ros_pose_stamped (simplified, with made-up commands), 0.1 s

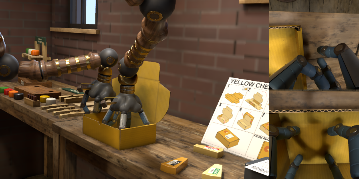R 620 -49 20, 0 2 -100, 71 70 1, 101, tips 0 -62 178, 58 0 178, 0 58 178, -60 0 177. L 608 156 51, -5 24 -97, -70 68 21, 75, tips 0 25 179, -26 0 112, 1 -69 178, -25 1 179. Base. Camera -274 -1224 452, 61 77 -16, 79 -62 4
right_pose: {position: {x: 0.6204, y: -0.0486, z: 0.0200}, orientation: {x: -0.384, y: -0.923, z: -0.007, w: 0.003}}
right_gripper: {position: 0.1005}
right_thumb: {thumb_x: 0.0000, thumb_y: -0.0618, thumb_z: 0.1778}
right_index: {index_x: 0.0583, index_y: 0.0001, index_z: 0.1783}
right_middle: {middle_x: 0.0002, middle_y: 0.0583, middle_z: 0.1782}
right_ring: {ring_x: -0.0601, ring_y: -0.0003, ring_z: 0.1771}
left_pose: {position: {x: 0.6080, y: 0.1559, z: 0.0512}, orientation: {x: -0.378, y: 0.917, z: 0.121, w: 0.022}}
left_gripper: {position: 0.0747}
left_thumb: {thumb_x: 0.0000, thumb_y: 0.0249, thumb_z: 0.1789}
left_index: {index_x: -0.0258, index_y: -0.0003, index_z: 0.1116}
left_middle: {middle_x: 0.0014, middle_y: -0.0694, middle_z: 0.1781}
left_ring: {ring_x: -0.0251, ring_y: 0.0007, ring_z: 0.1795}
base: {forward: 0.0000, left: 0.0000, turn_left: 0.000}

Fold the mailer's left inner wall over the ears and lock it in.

right_pose: {position: {x: 0.6193, y: -0.0492, z: 0.0029}, orientation: {x: -0.379, y: -0.925, z: -0.027, w: 0.010}}
right_gripper: {position: 0.1020}
right_thumb: {thumb_x: 0.0000, thumb_y: -0.0610, thumb_z: 0.1788}
right_index: {index_x: 0.0602, index_y: 0.0000, index_z: 0.1785}
right_middle: {middle_x: 0.0002, middle_y: 0.0598, middle_z: 0.1784}
right_ring: {ring_x: -0.0606, ring_y: 0.0004, ring_z: 0.1789}
left_pose: {position: {x: 0.6075, y: 0.1632, z: 0.0457}, orientation: {x: -0.386, y: 0.913, z: 0.133, w: 0.025}}
left_gripper: {position: 0.0602}
left_thumb: {thumb_x: 0.0000, thumb_y: 0.0255, thumb_z: 0.1796}
left_index: {index_x: -0.0233, index_y: -0.0008, index_z: 0.1170}
left_middle: {middle_x: -0.0070, middle_y: -0.0565, middle_z: 0.1770}
left_ring: {ring_x: -0.0250, ring_y: 0.0006, ring_z: 0.1795}
base: {forward: 0.0001, left: 0.0000, turn_left: 0.000}
